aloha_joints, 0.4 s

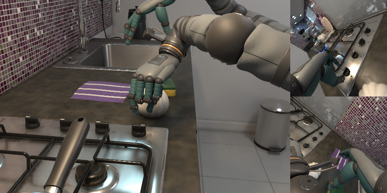R joints 107 56 -68 101 -100 97 -138, 468 -233 196, 0 0 -100, 100 0 0, 96, tips 15 -12 123, 21 106 124, 4 106 125, -13 107 122, -28 104 102. L joints 109 -19 -102 63 78 -115 128, 462 -63 69, 10 15 -98, -55 -81 -18, 20, tips 15 -22 124, 15 -71 125, 6 -43 75, -10 -40 66, -22 -39 60. Torso joints 661. Camera 382 555 353, 11 -92 -38, -99 -13 1
[1.896, -0.328, -1.775, 1.093, 1.365, -2.005, 2.234, 0.21, 0.015, -0.022, 0.124, 0.015, -0.071, 0.125, 0.006, -0.043, 0.075, -0.010, -0.040, 0.066, -0.022, -0.039, 0.060, 1.876, 0.983, -1.188, 1.758, -1.739, 1.697, -2.413, 1.00, 0.015, -0.012, 0.123, 0.021, 0.106, 0.124, 0.004, 0.106, 0.125, -0.013, 0.107, 0.122, -0.028, 0.104, 0.102, 0.661]

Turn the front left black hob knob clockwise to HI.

[1.826, -0.300, -1.755, 1.120, 1.289, -2.014, 2.246, 0.21, 0.015, -0.023, 0.124, 0.015, -0.071, 0.125, 0.006, -0.043, 0.075, -0.010, -0.040, 0.066, -0.021, -0.039, 0.060, 1.875, 0.983, -1.189, 1.759, -1.740, 1.696, -2.412, 1.00, 0.015, -0.012, 0.123, 0.021, 0.106, 0.124, 0.004, 0.106, 0.125, -0.013, 0.107, 0.122, -0.028, 0.104, 0.102, 0.661]
